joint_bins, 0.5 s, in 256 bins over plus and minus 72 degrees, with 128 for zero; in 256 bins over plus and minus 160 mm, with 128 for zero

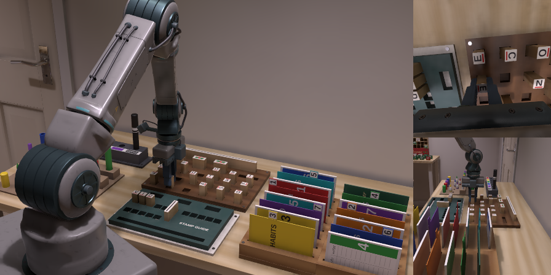R joints -18 48 16 102 -21 33 -66, 510 256 837, 0 0 -100, 92 39 0, 17. Torso joints 559. Base. Camera -271 -719 1532, 63 66 -41, 73 -69 1

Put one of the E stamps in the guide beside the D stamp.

131 117 132 133 131 134 126 23 128 128 128 128
